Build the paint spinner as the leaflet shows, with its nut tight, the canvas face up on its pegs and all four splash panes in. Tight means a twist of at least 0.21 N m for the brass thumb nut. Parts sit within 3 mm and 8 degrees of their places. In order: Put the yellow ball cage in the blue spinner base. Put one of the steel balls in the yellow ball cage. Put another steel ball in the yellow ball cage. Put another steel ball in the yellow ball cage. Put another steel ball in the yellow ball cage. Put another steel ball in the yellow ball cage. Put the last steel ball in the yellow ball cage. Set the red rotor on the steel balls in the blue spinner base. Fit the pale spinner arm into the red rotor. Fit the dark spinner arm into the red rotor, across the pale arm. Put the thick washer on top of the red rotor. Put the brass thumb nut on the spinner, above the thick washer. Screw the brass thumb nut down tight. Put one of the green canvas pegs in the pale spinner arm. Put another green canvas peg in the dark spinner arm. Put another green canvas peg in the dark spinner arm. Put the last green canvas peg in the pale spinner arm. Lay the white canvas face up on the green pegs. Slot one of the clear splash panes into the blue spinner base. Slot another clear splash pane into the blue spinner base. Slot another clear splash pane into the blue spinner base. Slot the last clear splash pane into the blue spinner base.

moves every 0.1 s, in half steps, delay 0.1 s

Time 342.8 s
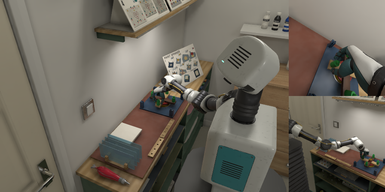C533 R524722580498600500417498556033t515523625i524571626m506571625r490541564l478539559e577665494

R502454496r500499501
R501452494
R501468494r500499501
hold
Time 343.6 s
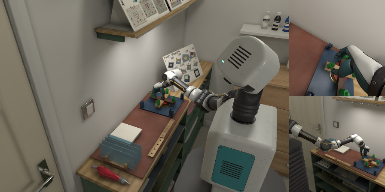C533 R524713580498600501417498556033t515523625i524571626m506571625r490540566l478539559e581664495

Rt500496500i499506501m500495497
Rt500485502i497518502m499482485
Rt500473500i494526500m499473465
Rt500472498i493525497m500482462
Rt500481496i495516496m501493469
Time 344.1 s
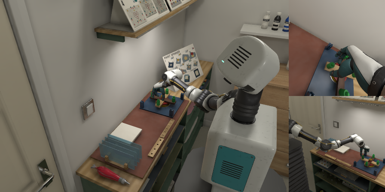C533 R524713580498600501417498556048t515507627i520589628m505550606r490540566l478539559e581664495

Rm501498487
Rt500497499m501499494
Rm500500497
hold
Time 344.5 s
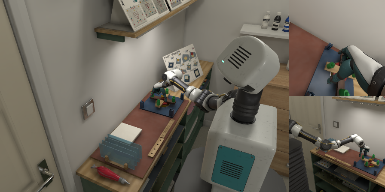C533 R524713580498600501417498556069t515489623i516603625m506543577r490540566l478539559e581664495

B500502500
B500510500
B500523500
B500538500
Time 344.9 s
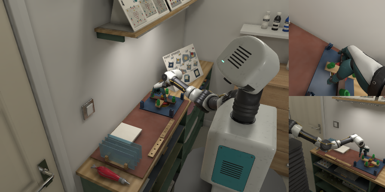C533 R524714579498600500417498556070t515488623i516603625m506543575r490540566l478539559e580664494

B500549500
B501557500
B501561500
B500561500
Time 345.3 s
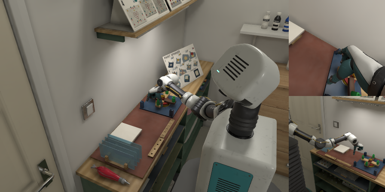C533 R515713561498600501417498556070t515488623i516603625m506543575r490540566l478539559e573665476

B500555500
B500547500
B500535500
B500521500
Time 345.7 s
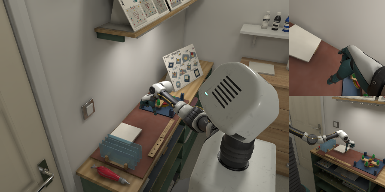C533 R504713539498600501417498556070t515488623i516603625m506543575r490540566l478539559e561664455

hold
hold
hold
hold
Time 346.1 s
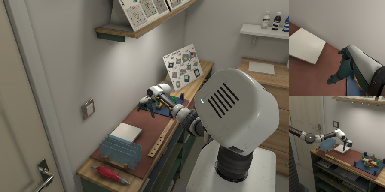C533 R503713535498600501417498556070t515488623i516603625m506543575r490540566l478539559e559664450

hold
hold
hold
hold
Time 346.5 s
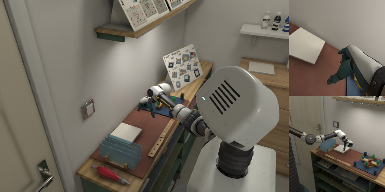C533 R502713535498600501417498556070t515488623i516603625m506543575r490540566l478539559e559665450

hold
hold
hold
hold
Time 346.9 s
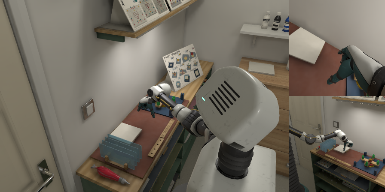C533 R503713535498600500417498556070t515488623i516603625m506543575r490540566l478539559e559664450

R497498487500510500500t500516502i499489501
R495500478500520500500t500517502i499488501
R494504469500532500500t500514501i500489500
R491504466500540500500t500499500i500502500
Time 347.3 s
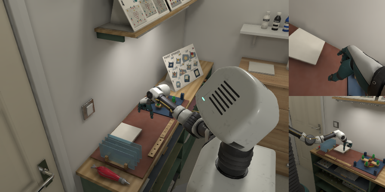C533 R502714533498600500421498562053t515501625i515593626m506543575r490540566l478539559e562667449

R487508457500550500500t500504500i500496500m500500498r500500499
R486510453500558500500t500502499i500497499m500500499r500501500
R483514450499562498500t500502499i500498499r500500501
R483512450499564498500i500501500m500500501r500500501
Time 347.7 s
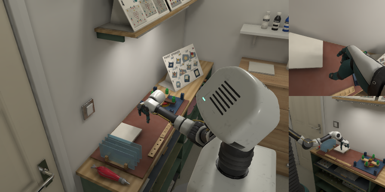C533 R500716525499600501447498585045t515506625i515588626m506543573r490540566l478539559e565676442

R483512450499564498500t500507500i500493500m501500500r500500499
R483512450499562498500t500501500i500499500m500500501r500500499
R483512452499560498500t500506500i500494500m500500499
R484510457499556498500t500498500i500502500m500501500
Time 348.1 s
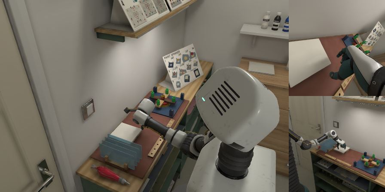C533 R496719515499600501491499600040t515509624i515585625m506543574r490540566l478539559e555684433

R487508462499548498500
R488508466500542500500m500500501
R492506471500536500500
R493504475499530498500
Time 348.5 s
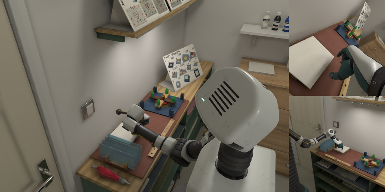C533 R493722507500600501527499596043t515508624i515586625m506544574r490540566l478539559e544686426

R495500481499522498500
R498500484500516500500
R498498491500508500500
R501498494
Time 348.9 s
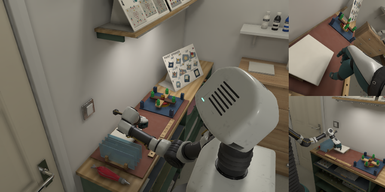C533 R492723504500600501544499590043t515507624i515586625m506544575r490540566l478539559e538686424

hold
hold
R500496497
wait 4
R502496499
hold
hold
hold
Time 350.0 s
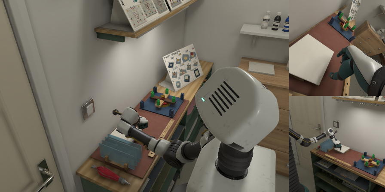C533 R492723503500600500545500589043t515507624i515586625m506544575r490540566l478539559e538685424

R500496497
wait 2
R501510494
R499524493
R499532493
R501528494
R501526494
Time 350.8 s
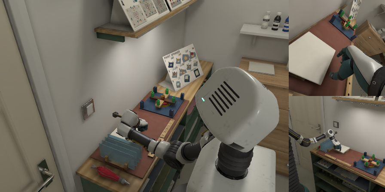C533 R492728503500600500545500589043t515507624i515586625m506544575r490540566l478539559e538686423

R500520497
R499512498
R494506499
R491502502
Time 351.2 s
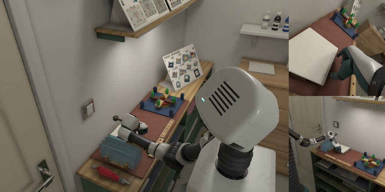C533 R492733503500600500545500589043t515507624i515586625m506544575r490540566l478539559e537686422

R490498503
R487494506
R482494506
R481496508
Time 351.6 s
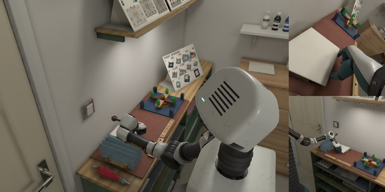C533 R489734504500600500545500590043t515507624i515586625m506544575r490540566l478539559e534685422

R482496506
R487496506
R491496502
R494496499
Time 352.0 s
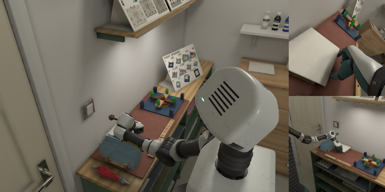C533 R485734506500600500545500589043t515507624i515586625m506544575r490540566l478539559e529681424

R500496497
R506494495
R512490493
R512484493
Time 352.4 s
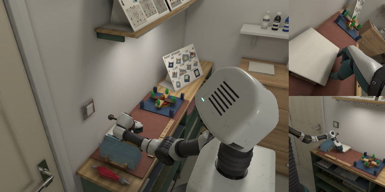C533 R485734506500600500545500590043t515507624i515587625m506544575r490540566l478539559e529681424

R509482493
R505486493
hold
hold
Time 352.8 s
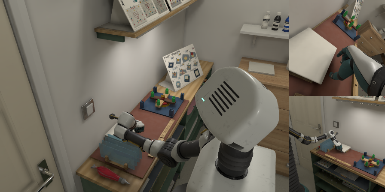C533 R487731505500600500545500590043t515507624i515587625m506544575r490540566l478539559e532682423

hold
R502478499t500497500i500503500
R502462499498502501500
R504458502495510504500
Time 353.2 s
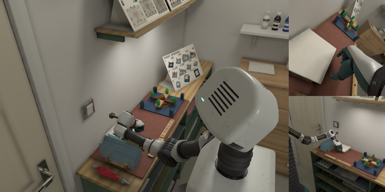C533 R487729505500600500545500589045t515506624i515588625m506544575r490540566l478539559e532682423

R504466505489518506500
R505478509483526511500
R507490512478532515500
R510496513478538517500
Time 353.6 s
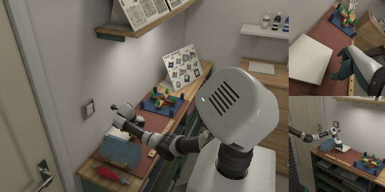C533 R487724506493599491557511581047t515504624i515589625m506544575r490540566l478539559e529678428

R510494513478540520500
R511494511479538522500
R511494511482538522500
R511496511483538524500
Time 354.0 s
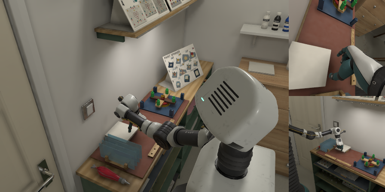C533 R488724509475595480574532559047t515504624i515589625m506544575r490540566l478539559e527669435

R510496510484538525500
R512496509487538526500
R512496509488538527500
R512496509490540529500
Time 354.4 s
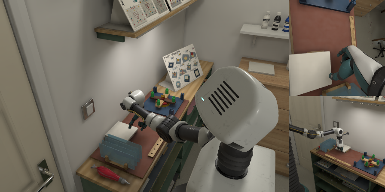C533 R489723512453586480579551533047t515504624i515589625m506544575r490540566l478539559e530664440

R512496506492538529500
R511496504495538529500
R511498504498538530500
R509498505500538528500
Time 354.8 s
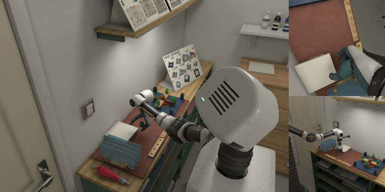C533 R490723515432573493572569507047t515504624i515589625m506544575r490540566l478539559e542668443

R509498505500536528500
R508498504501532527500
R507498502503530523500
R506498501503526520500
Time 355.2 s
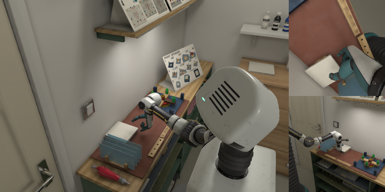C533 R491723517420558512557581491047t515504624i515589625m506544575r490540566l478539559e557674443

R504498502504522518500
R504498502504518515500
R503498500504516512500
R502496499505512509500
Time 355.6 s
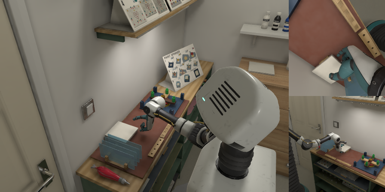C533 R492723519416548527545588485047t515504624i515589625m506544575r490540566l478539559e566676442

R502496499503508508500
R502496499501506504500
hold
hold
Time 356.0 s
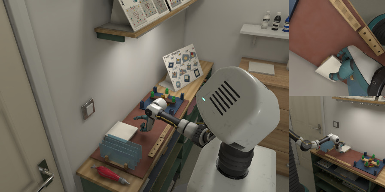C533 R492723519416544533541590484047t515504624i515589625m506544575r490540566l478539559e570677441

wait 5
R499502498
R496508498
R496510498502498499500
R497508500
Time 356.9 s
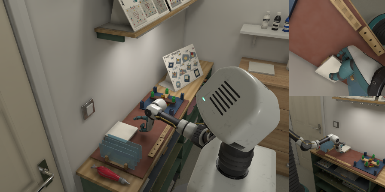C533 R491724519416544533541590484047t515504624i515589625m506544575r490540566l478539559e569678441

R496506501
R496508501
R494508499
R493508501
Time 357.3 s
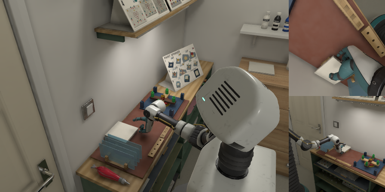C533 R491727520416544532541590484047t515504624i515589625m506544575r490540566l478539559e566678440

R491504502
R490500503
R490498503
R490496503
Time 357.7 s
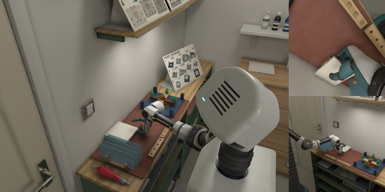C533 R489728521416544532541590485047t515504624i515589625m506544575r490540566l478539559e562678440

R490496503
R490496503
R487496503
R488496501
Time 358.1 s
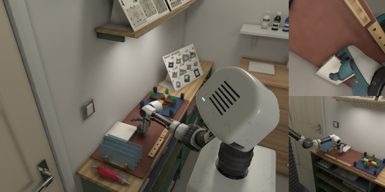C533 R486729522416544532541590484047t515504624i515590625m506544575r490540566l478539559e558678440

R488496501
R490494503
R488494504
R491496502t500501500i500499500
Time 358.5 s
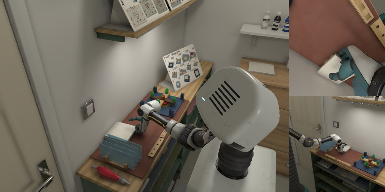C533 R484729523416544532541590484048t515504624i515590625m506544575r490540566l478539559e553676440

R497494500501500504500t500506500i500494500m500500499
R502492496502500506500t501512500i501487500m500500497r500500497l501500497
R506492495502500506500t501517500i501482500
R506494495502500506500t500516499i501484499m500500497r500500497
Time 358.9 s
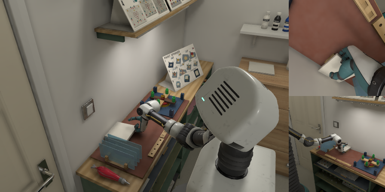C533 R483728524415542532539591485039t515510624i515584625m506544573r490540565l479539559e553676441

R506494495502500506500t499497500i499503500m500500502r500500502l500500502
R506494495504500505500t499494500i499507500r500500502
R505494496504500505500i500507500r500500502
R505496496502500506500t500501500i500499500r500500502l500500501
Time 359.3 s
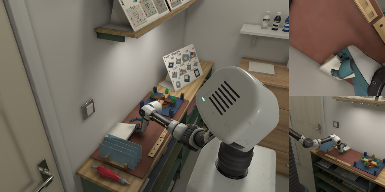C533 R484728523414538533536592486029t515517624i515578625m506544573r490540564l479539558e557677440

R505496496502500506500t501507500i501492500r500500501
R506496495501500504500t501512499i501486499m500500497r500500497l500500498
R505496493502500506500t501518497i502482497r500500497l501500497
R505496496i501486497m500500497r500500497
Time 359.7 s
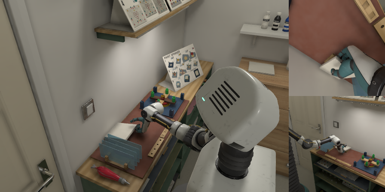C533 R484728523412535534532594487021t515522624i516572625m506544573r490540565l479539559e560678440

R505498496504500505500m500500497r500500497l501501497
R505496496502500506500t499491502i498507502m500500504r500500503l500500503
R505496493502498506500t500497501i500502501m500500504l500500503
R505496496502498506500t501505499i501494499m500501500r499501500l500500501
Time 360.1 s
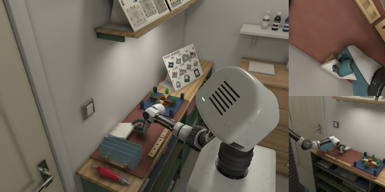C533 R485728523411531534529595489006t516532623i516563624m506543571r491540562l479539556e563679440

R502498496502500506500t501515496i502484495m500500497r500500497l500500497
R505498496502500506500t501510497i501489497m500500497r500500497
R503498495502500506500t500509497i501490497m500500497r500500497l501501498
R505496496504500505500t501510497i502489497m500500497r500500497l501501498
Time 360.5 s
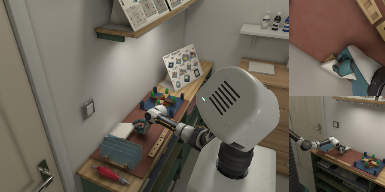C533 R486728523410526534525596490003t516534622i516561623m506544570r490540562l479539556e566679440

Rt501513496i502486495m500500497l500501498
Rt502514496i502485495m500500497r500501497l500500498
R500496497m500500497l500500498
Rm500500497l500501498
